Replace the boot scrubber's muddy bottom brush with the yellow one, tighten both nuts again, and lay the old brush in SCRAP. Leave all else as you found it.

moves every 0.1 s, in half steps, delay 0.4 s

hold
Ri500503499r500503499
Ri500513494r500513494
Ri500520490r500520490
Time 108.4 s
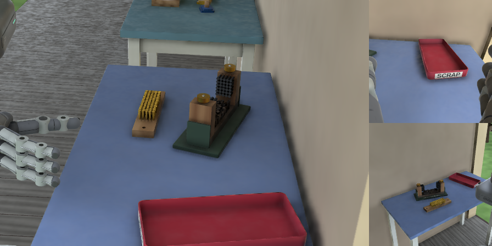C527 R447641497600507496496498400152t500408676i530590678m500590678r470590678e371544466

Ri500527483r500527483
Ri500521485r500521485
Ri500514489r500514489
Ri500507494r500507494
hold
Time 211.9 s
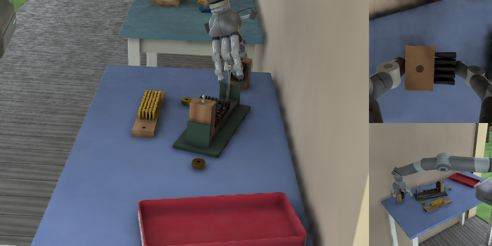C527 R549662664536592484465498406066t500454676i530595676m500543678r470595676e443563632

R462446442501502502500i500510492r500507494
R461454423i500507494r500504497
R461462413499500504500e474410474
R462468409e481418466
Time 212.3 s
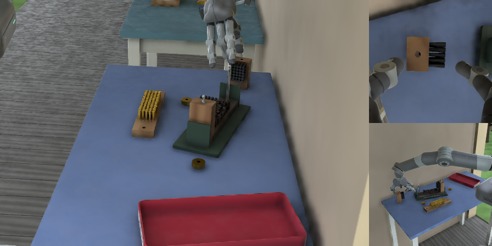C527 R544650663536592485465498406076t500449676i530615665m500548678r470619662e437552634

R465474406i500501499
R465478408499502504500
R467478405
R468482403
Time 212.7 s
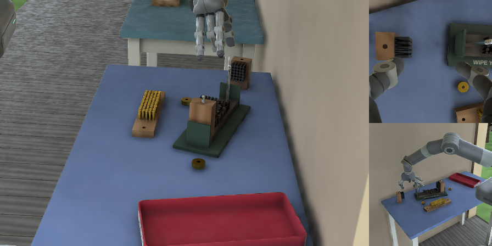C527 R535640646535592485465498406076t500449676i530624658m500548678r470624657e429530631

R468484403501500504500
R469486405
R470492402
R470496402499500502500
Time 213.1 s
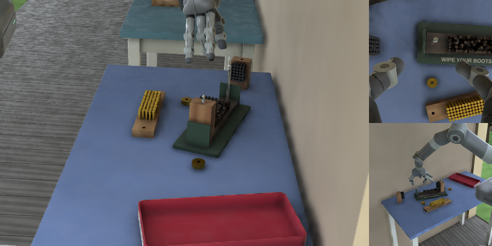C527 R528635625534593485465498407076t500449676i530624657m500548678r470624657e425515622

R472498402499500504500
R476502401
R481514404501502502500
R485524413
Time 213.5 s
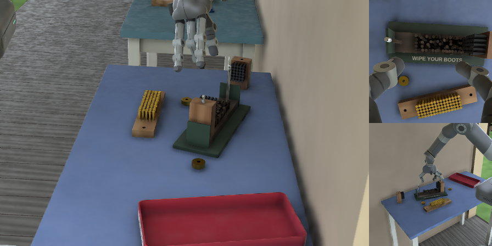C527 R521633604532594486465498406076t500449676i530624657m500548678r470624657e424504611

R494530437501500502500
R501530465
R502518485
hold
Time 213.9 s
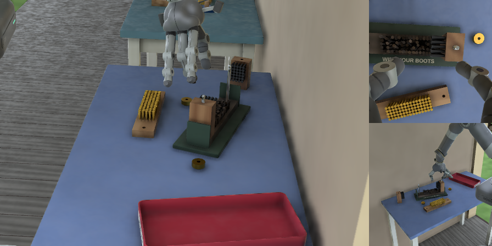C527 R515635583531594486465498407076t500449676i530624657m500548678r470624657e426498600

hold
R500500500
R502504499
R504514499
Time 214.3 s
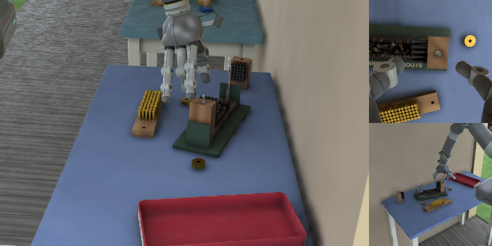C527 R515640575530594487465498406076t500449676i530624657m500548678r470624657e432499594

R507526496
R511538495500502500500
R513542495
R513536495
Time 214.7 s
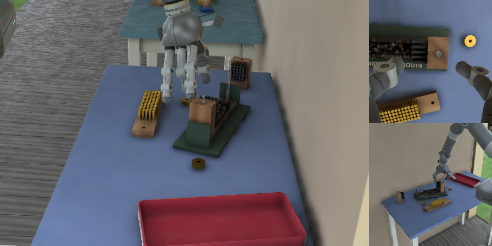C527 R516640575530594486465498406076t500449676i530624657m500548678r470624657e432499594

R509528494
R507524496
R508522498
R504514499
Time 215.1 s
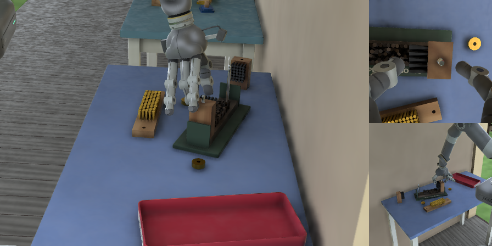C527 R518649575529595486464497407076t500449676i530624657m500548678r470624657e438504595

hold
hold
hold
hold
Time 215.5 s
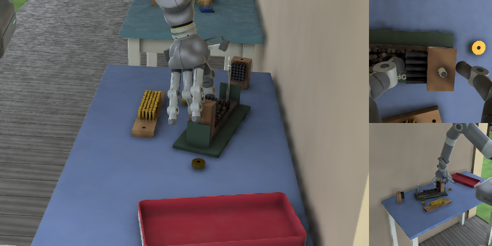C527 R520654574530595486464498407076t500449676i530624657m500548678r470624657e443508594

Rt500509500m500492500
Rt500512500m500488500
Rt500512500m500488500
Rt500501500m500498500
Rt500506499i500496504m500488498r500497503
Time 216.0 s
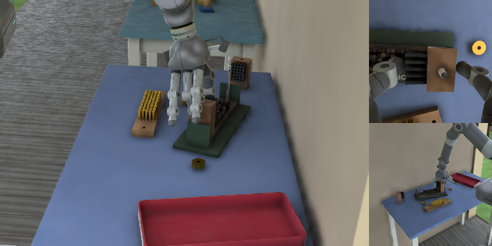C527 R520654574530594486464498407076t500449676i530624657m500548678r470624657e443508594

Rt500514497i500493506m500476494r500493506
Rt500519496i500493506m500471492r500493506
R500496500i500492506m500473492r500492506
R500476500t500522495i500492506m500470491r500492506
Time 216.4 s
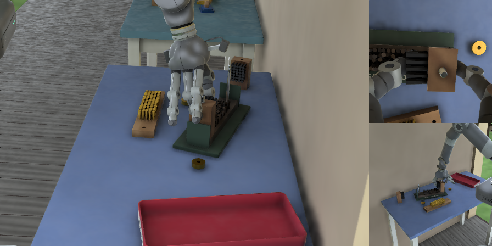C527 R520654574530594486464498407062t500456676i530624657m500541678r470624657e443508594

R500454500i500492506r500492506
R499438498i500492505r500492505e465464493
R500428500i500492505r500493504e461462492
R500424500e457462495
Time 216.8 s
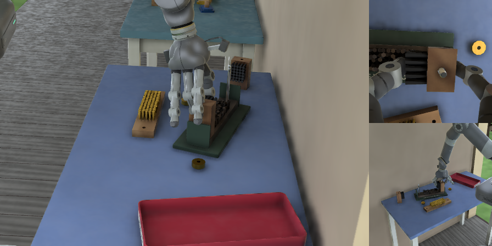C527 R520653574530595486464498407059t500457676i530615665m500539678r470615665e443508594

R500424500i500494503r500494503e457466495
R500424500r500493504e457468493
R502426499i500495502r500493503e460472490
R512436497i500495502r500495502
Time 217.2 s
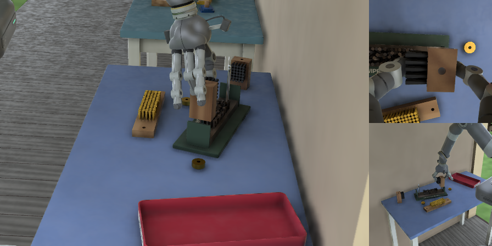C527 R520639574530594486464498407059t500457676i530606671m500539678r470606671e436501593

R525454491i500495502r500496501
R545492484
R563528479
R569558478
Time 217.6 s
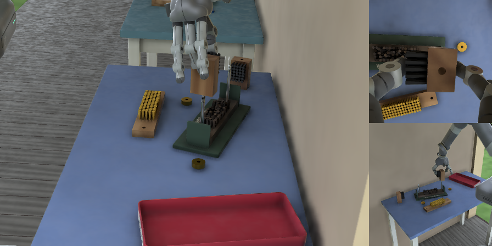C527 R520623574530594486464498407059t500457676i530599674m500539678r470598675e426493591

R565574479
R558584478
R555588481
R546594486
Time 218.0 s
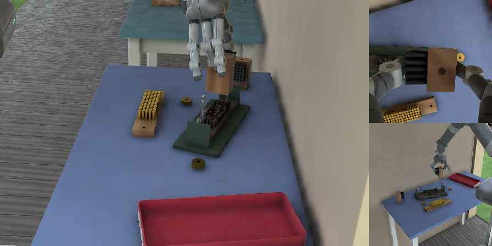C527 R531623570529595486464497407059t500457676i530595676m500539678r470595676e431496590

R536594488
R523580492
R511562495
R504544499
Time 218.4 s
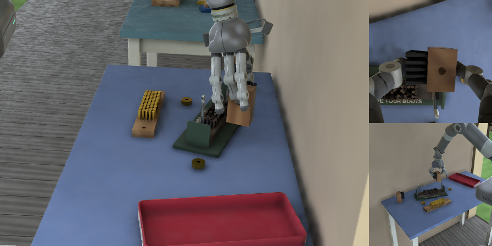C527 R544642566529595486464497407059t500457676i530595676m500539678r470595676e448510589

R500532500
R500516500
hold
hold
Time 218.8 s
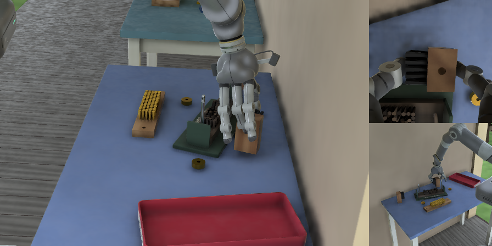C527 R548659564529595486464497407059t500457676i530595676m500539678r470595676e458523588

hold
R500500500t500517496m500476494r500499500
Rt500510501i500499501m500482498r500499501
Rt500490506i500497501m500505505r500498501
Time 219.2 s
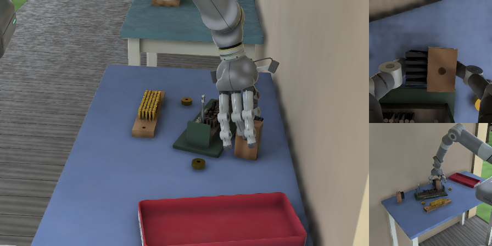C527 R548662564530594486464498407059t500457676i530595676m500539678r470595676e460526588

Rt500465505i500496502m500528505r500497502
Rt500455499m500541502r500497502
R500502500t500462495i500498501m500539496
Rm500524495r500498501
Rm500513496
Rt500495498
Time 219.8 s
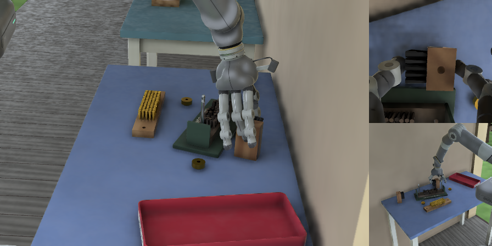C527 R548662564530594486464498407079t500446681i530593677m500548683r470593677e460526588

R498494501t500501499i500495500m500498499r500496500
R489466505t500510499i500488500m500489499r500488500
R480438511498496501500t500511500i500488500m500489500r500489500
R476430519498476507500t500510499i500489499m500489499r500490499
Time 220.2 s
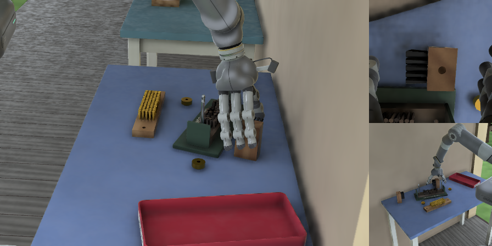C527 R548662564530594486464498407152t500410677i530591678m500587679r470591678e460526588

R476440525495452514500t500508500i500489500m500489500r500490500
R474456534494434518500t500506500i500488500m500489500r500489500
R469468547495424520500t500506499i500488500m500488500r500489500
R467482556498420517500t500507499i500488500m500488500r500489500e494474446
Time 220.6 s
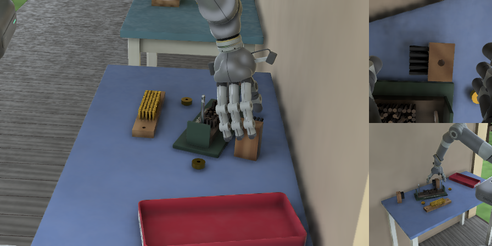C527 R546655565530594486465497406138t500417677i530580678m500579678r470580679e456520589

R466494559500420515500t500508499i500488500m500488500r500489500e500484446
R467506556501420512500t500509500i500488500m500488500r500489500e506496453
R469516556504420509500t500509500i500488500m500488500r500489500
R472532551506420509500t500510500i500488500m500488500r500488500
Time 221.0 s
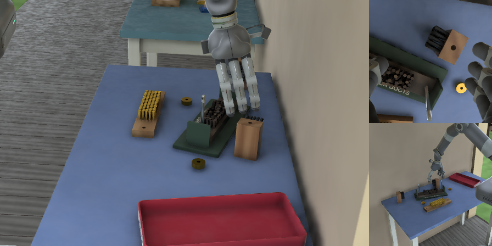C527 R540645574523597495512492401117t500426677i530565678m500566678r470567678e451510581

R478542543508424506500t500511500i500495500m500495500r500488500
R485546529507444502500t500511500i500495500m500495500r500495500
R491542515506464500500t500511500r500495500
R497524505504482501500t500511500i500497500m500497500
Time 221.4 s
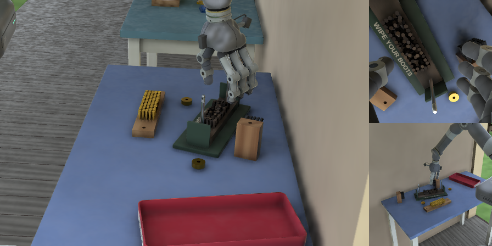C527 R532645587514599507568495427093t500435676i530551678m500551678r470554678e452509570

R500508500t500501500
Rt500507499i500494499m500495499r500495499
Rt500501500i500499500m500499500r500499500
R500504500t500509499i500497500m500496500r500497500
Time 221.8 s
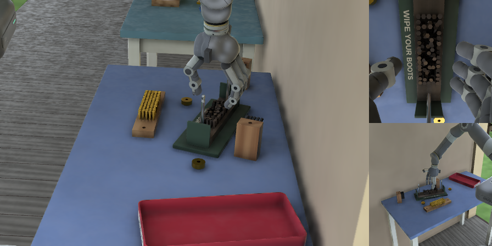C527 R528655594507599515593499463073t500447676i530543678m500543678r470544678e458515563

R500526500t500502500i500501500m500501500r500501500
R498548501t500502500i500502500m500502500r500502500
R498554501
R502542499
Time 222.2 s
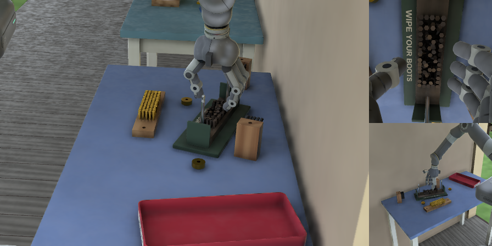C527 R528656594506598516594500465063t500453676i530540678m500540678r470540678e459516562

R500522500
hold
hold
hold
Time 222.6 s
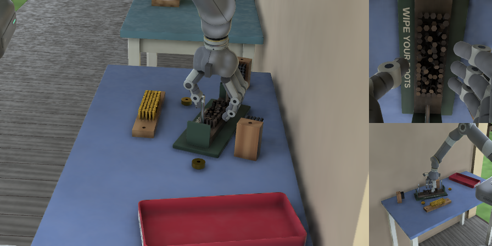C527 R528664594505599516594501465062t500456676i530541678m500541678r470541678e462522562

Rt500504500i500496500m500496500r500496500
Rt500512500i500488500m500488500r500488500
Rm500488500r500488500
Rt500512500i500488500m500488500r500488500
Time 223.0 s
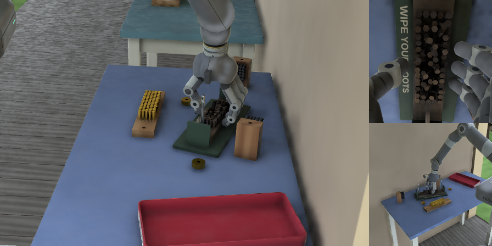C527 R528667594506598516594500465062t500456676i530541678m500541678r470541678e463524563

Rt500504500i500499500m500499500r500499500
R500500500t500508498i500498499m500497499r500497499
R500500500t500517494i500493497m500493497r500492497
Rt500523491i500488496m500488496r500488496
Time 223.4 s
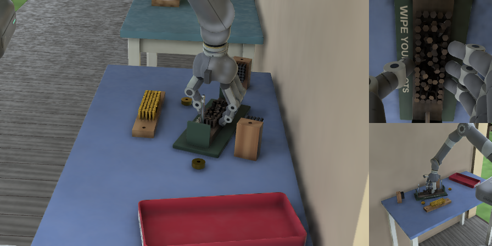C527 R528667594506598516594500465043t500465676i530532678m500531678r470531678e463523563

Rt500522492i500489497
R500496500t500523493i500487497m500487497r500486497
R500478500
R500458500
R500442500
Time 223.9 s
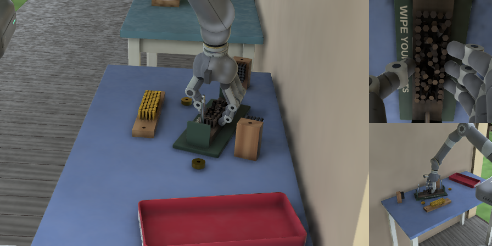C527 R528667594506598516594500465040t500467675i530531677m500531678r470531678e463523563

R500432500
R500428500
R498430501500500500500
R500430500
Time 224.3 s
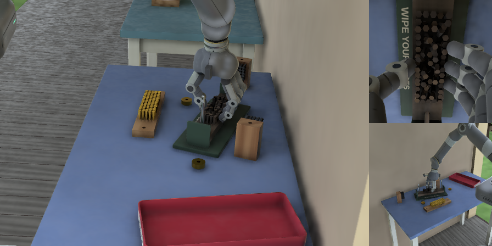C527 R528663594506598516594500465040t500467675i530531678m500531678r470530678e462520563

R500430500
R500430500
R499432496
R500440477500504500500
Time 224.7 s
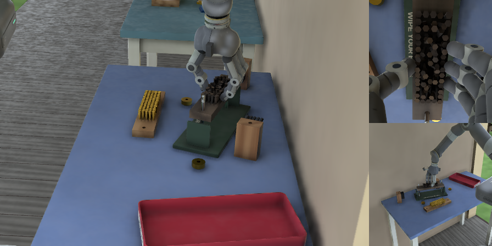C527 R528648594506598516594500465040t500467675i530531678m500531678r470530678e455511562

R500450452498508501500
R498466422499516502500
R497480402499524502500
R496492391501528502500
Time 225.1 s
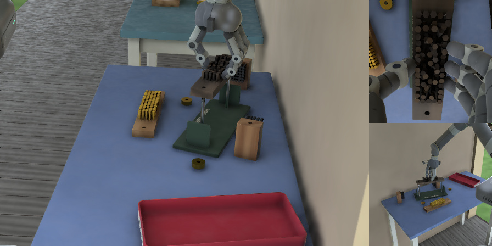C527 R528632594507598516594500465040t500467675i530531678m500531678r470530678e448504562

R498498391500530500500
R498504391498530501500
R497508395499530502500
R497512395498530501500e499504463
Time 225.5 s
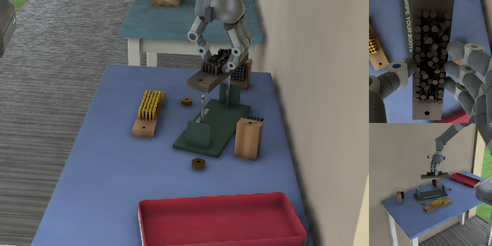C527 R528624578508599514589500454040t500467675i530531678m500531678r470530678e443499557

R497512393498530501500
R497514393498528501500
R497518395499528498500
R495522396499530498500
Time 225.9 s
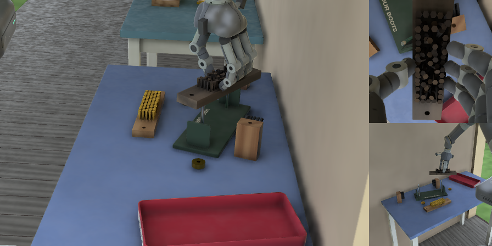C527 R527625554510599512576500435040t500467675i530531678m500531678r470530678e441498550

R495522396499530498500
R498524397499530498500
R498526397499530498500
R496532398499528498500
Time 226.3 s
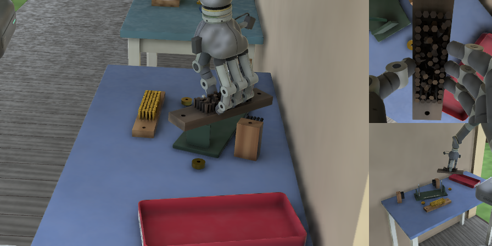C527 R527629531512599509559500419040t500467675i530531678m500531678r470530678e442500542

R496536400499528498500
R498544405499528498500
R497548416499522498500
R497546443499514498500
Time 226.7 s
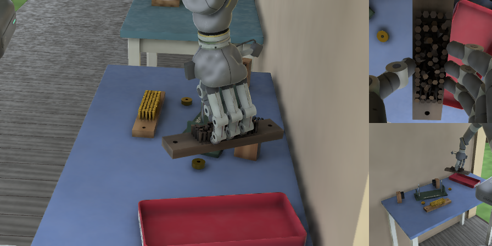C527 R526635507515599506539500408040t500467675i530531678m500531678r470530678e445505533

R498538469499508498500
R499520490
R499506498
hold
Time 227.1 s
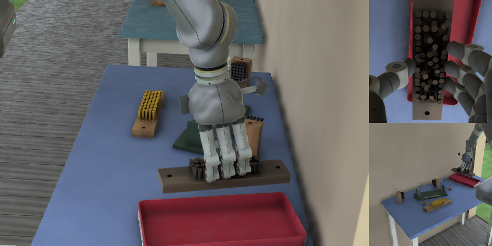C527 R526645486516599503520500402040t500467675i530531678m500531678r470530678e449514524

hold
hold
R501532502
R499564502498500501500
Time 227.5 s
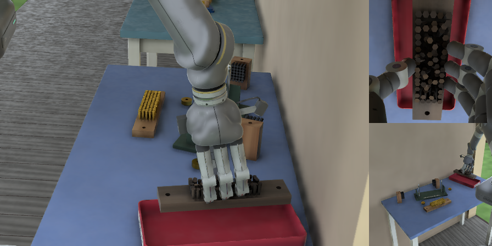C527 R526650482517598503516500401040t500467675i530531678m500531678r470530678e451518521

R501574502
R502562501
R498544501
R498530501
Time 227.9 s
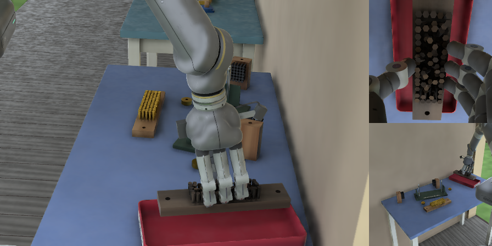C527 R525655482517599502517500401040t500467675i530531678m500531678r470530678e451519521

R500514500
hold
hold
hold
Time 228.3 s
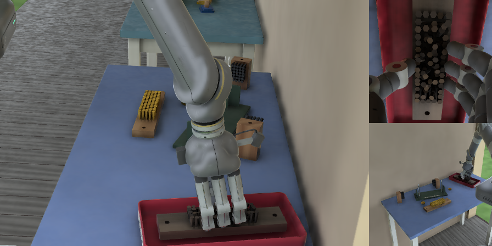C527 R526668482517599502517499401040t500467675i530531678m500531678r470530678e456528518

Rt500517495i500490498m500490498r500489497
Rt500506498i500497499m500497499r500496499
Rt500499500i500501500m500501500r500501500
Rt500498500i500502500m500502500r500502500
Rt500497500i500503500m500503500r500503500
Rt500497500i500504500m500504500r500504500
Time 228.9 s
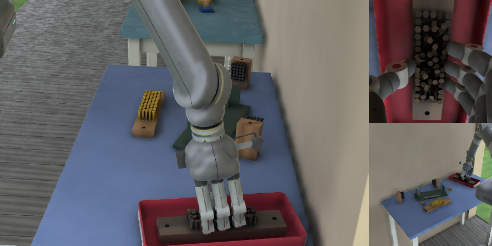C527 R526669482517599502517499401040t500467675i530531678m500531678r470530678e456529518

R498486501t500488500i500511500m500512500r500512500
R498470501i500510500
R500456500t500492500i500508500
R499448504
R495434520501494502500
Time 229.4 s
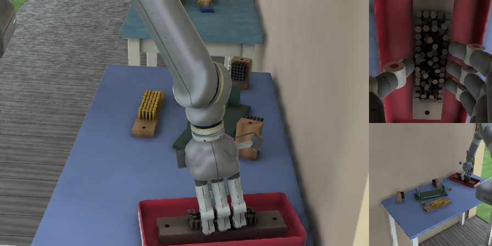C527 R526669482517599502517499401047t500463676i530534678m500534678r470534678e456529518

R486424541499488502500
R478430566497482503500e467434540
R472446584495476503500
R469462593495470505500
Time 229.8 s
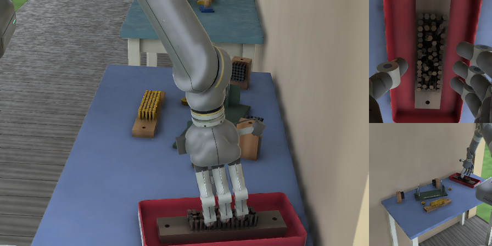C527 R526660483517598502517499401067t500454676i530544678m500544678r470544678e454523520

R468470599495468505500
R469478601495470505500
R467482602497470505500
R467486602497470505500
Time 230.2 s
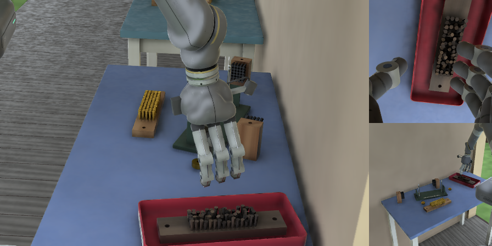C527 R521645496516599501529496404068t500454676i530545678m500545678r470544678e447509529

R467490602497470505500
R467494604497468505500
R467496604497468505500
R467498602497470505500
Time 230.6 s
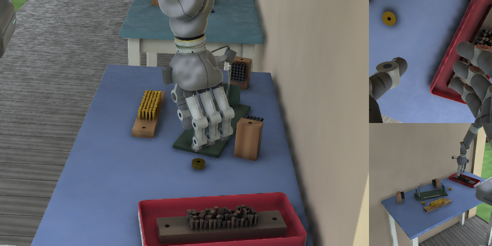C527 R514640518513599501551494414068t500454676i530545678m500545678r470544678e441499540

R467502602497470505500
R467506602497470505500
R467508602499470504500
R469510601499470504500
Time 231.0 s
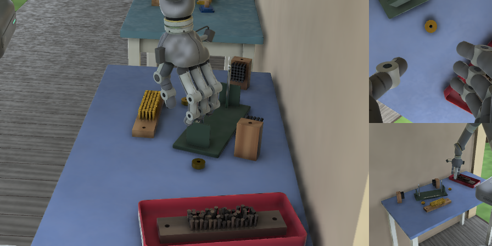C527 R506638541510600501570494429068t500454676i530545678m500545678r470544678e436494550

R469514601499470504500
R469520601499470504500
R466524600499468504500
R468530597499470504500e518518537
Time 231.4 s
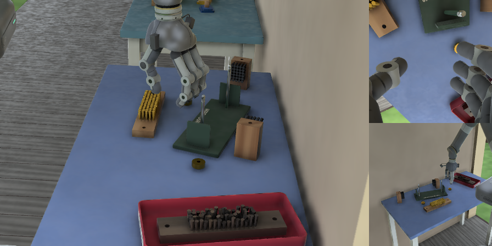C527 R499639564507600500585494448068t500453676i530545678m500545678r470544678e434492560

R469538595499470504500
R473550586499474504500
R476558574501478504500
R484556548502486501500
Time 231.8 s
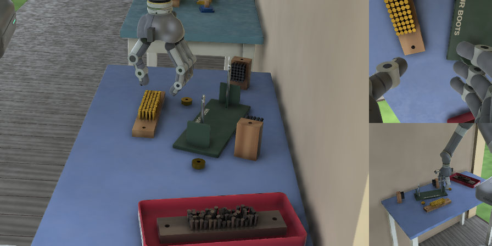C527 R492643586504600500595497469068t500454676i530545678m500545678r470544678e435493570

R491546521502494499500
R498524507
R501506502
R501498498500500500500
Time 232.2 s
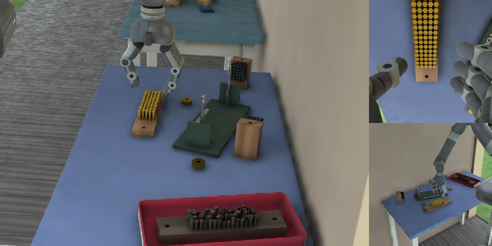C527 R486654605500600499599500489068t500453676i530545678m500545678r470544678e441500580

hold
R500500500
R500502500
R500514500
